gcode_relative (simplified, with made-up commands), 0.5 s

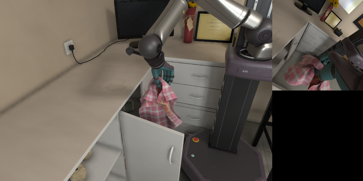R 311 -370 931, 1 -1 -100, -99 17 -1, 2, tips 13 40 124, 25 56 124, 4 59 125, -13 56 123, -28 54 109. Camera 994 -179 1347, -77 -34 -53, -38 93 -5

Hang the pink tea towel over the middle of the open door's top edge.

G91 G1 X70.8 Y-13.7 Z-46.8 A-1.4 B-11.1 C-0.4 S0.1
